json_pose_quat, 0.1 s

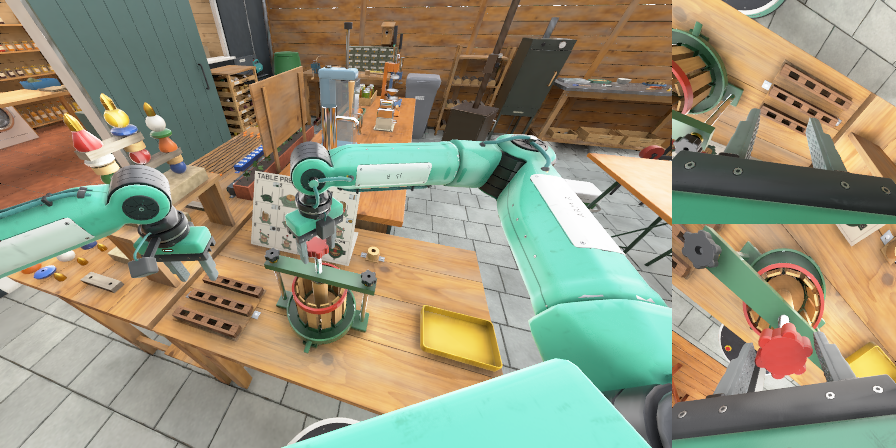R 483 -60 304, 0 0 -100, 43 -90 0, 64. L 483 201 293, 1 0 -100, 20 98 0, 51. Base. Camera 137 -19 697, 72 -18 -67, -23 -97 0
{"right": {"position": [0.483, -0.060, 0.304], "rotation": [0.001, -0.976, -0.219, 0.001], "gripper": 0.064}, "left": {"position": [0.483, 0.201, 0.293], "rotation": [0.003, 0.098, 0.995, -0.002], "gripper": 0.051}, "base": [0.000, 0.000, 0.000]}

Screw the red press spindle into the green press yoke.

{"right": {"position": [0.483, -0.059, 0.304], "rotation": [0.001, -0.899, -0.437, 0.002]}}
